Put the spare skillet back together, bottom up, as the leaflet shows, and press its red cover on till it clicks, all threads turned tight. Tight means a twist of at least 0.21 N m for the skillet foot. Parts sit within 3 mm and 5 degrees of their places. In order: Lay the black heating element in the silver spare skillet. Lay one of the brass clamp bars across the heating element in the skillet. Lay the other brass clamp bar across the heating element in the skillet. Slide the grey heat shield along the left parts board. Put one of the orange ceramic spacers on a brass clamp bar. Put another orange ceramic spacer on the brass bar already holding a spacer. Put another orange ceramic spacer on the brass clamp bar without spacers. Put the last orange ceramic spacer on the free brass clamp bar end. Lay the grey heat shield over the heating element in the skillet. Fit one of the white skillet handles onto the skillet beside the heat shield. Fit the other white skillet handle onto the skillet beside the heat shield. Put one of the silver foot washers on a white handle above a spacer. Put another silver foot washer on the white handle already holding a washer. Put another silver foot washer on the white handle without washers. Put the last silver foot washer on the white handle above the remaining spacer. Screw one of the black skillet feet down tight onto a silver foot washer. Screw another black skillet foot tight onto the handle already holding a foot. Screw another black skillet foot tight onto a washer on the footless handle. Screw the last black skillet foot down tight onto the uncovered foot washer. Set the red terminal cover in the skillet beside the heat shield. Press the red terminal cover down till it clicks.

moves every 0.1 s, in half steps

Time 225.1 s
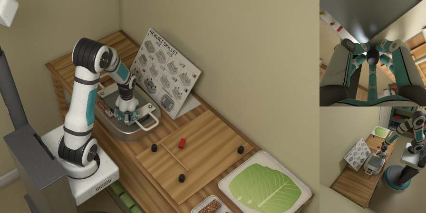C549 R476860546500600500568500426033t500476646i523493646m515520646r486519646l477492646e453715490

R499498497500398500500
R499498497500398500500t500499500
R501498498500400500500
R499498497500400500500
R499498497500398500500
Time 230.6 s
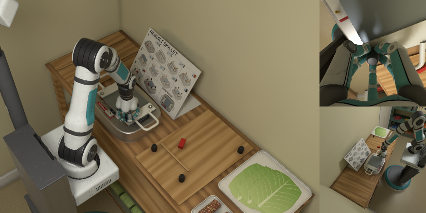C549 R476860546500600500574500432023t500480646i519494646m511516646r489515646l481494646e453715490

R499500497500602500500
R499500497500602500500t500511494i483506490m488485489r510487491l518506490
R499500497500602500500t500503499i495502498m496495498r503496498l506502498
R499500497500592500500t500499500i501500500m500501500r500501500l499500500
R499500497500554500500
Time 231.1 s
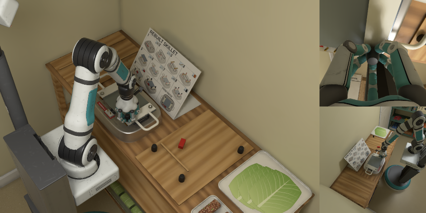C549 R476860546500600500488500401025t500479646i520494647m512517647r488517646l480494647e453715490

Rt500499499m500500499r499500499
Ri500500499m500500499r499500499l500499499
Rt500498500i502500500m501502500r498501500l498499500
R499500497500490500500t500498500m501502500l498499500
R499500497500452500500t500498500i502500500r499501500l498499500
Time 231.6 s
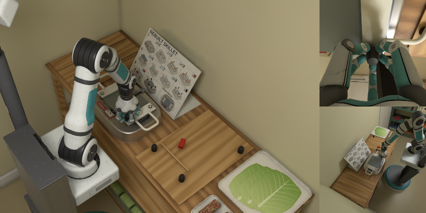C549 R476860546500600500483500401030t500476646i522493646m513519647r487518646l478493647e453715490

R499498497500416500500
R501498498500400500500t500501500
R501498498502398501500t500500501i501499500m501501500r499501500l499500500
R499498497502398501500r499502501
R499498497501398498500m501501500
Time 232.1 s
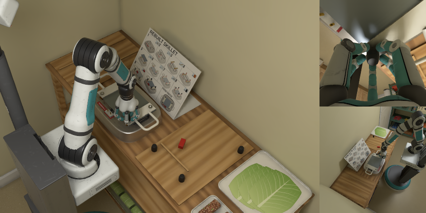C549 R476860546500600500567500426032t500476646i523493646m514520647r486519646l477492646e453715490

R499498497501398498500t500499500m501501500
R499498497500400500500
R502498497500400500500
R502498497500398500500
R499498497500398500500
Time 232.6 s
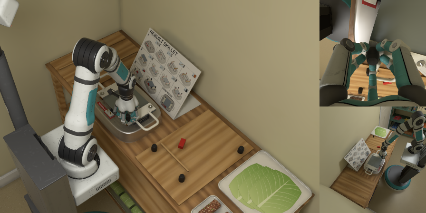C549 R476860546500600500599500514034t500475646i524492646m515521647r485520647l476492646e453715490

R499498497500398500500
R499498497500398500500
R499498497500398500500
R499498497500398500500
R499498497500398500500
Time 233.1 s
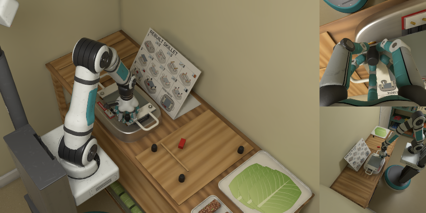C549 R476860546500600500543500590034t500475646i524492646m515521647r485520647l476492646e453715490

R499498497500400500500
R499498497500400500500
R501498498501398498500
R501498498501398498500
R499498497500398500500
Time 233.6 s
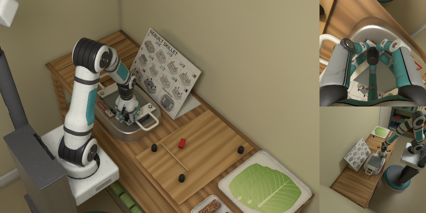C549 R476860546500600500450500586034t500475646i524492646m515521647r485520647l476492646e453715490

R499498497500398500500
R500500496500398500500
R500498496500398500500
R499498497500398500500
R499498497500400500500
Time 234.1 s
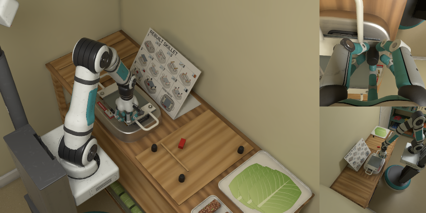C549 R476860546500600500400500506034t500475646i524492646m515521647r485520647l476492646e453715490

R499498497500400500500
R501498498500398500500t500502500i499500500m499498500r501498500l502501500
R501498498503398499500t500505500i496501500m497496500r503496500l504501500
R499498497503408499500l504501500
R500498496500446500500t500505500i496501500m497496500r503496500l505501500
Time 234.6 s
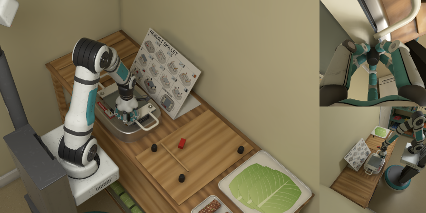C549 R476860546500600501437501423028t500478647i521493646m513518647r487518647l479493647e453715490

Rt500499500i496501500m500499500r501500500l502501500
R499500497500498500500t500505497i494502497m496494496r505494496l507503496
Rt500512493i485505491m491486490r511486490l516506490
R499500497500510500500t500518490i477507485m486479484r516479484l524509484
R499498497500548500500i477507485
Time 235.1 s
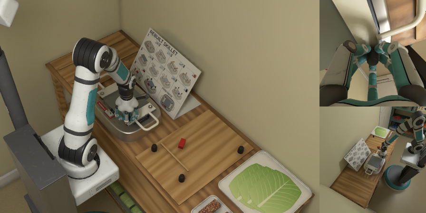C549 R476860546500600500440500420024t500480646i519494646m512516646r488516646l481494646e453715490

R499498497500584500500
R499498497500600500500m486481486
R499498497500602500500r514480485
R499498497500602500500l522507486
R499498497500602500500
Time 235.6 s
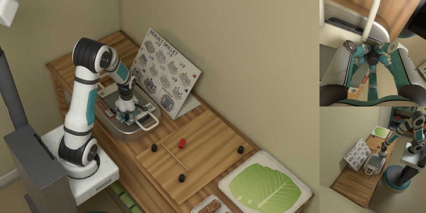C549 R476860546500600500400500497024t500480646i519494646m512516646r488516646l481494646e453715490

R499498497502602501500
R501498498502602501500
R501498498500602500500
R501498498500602500500
R501498498500602500500
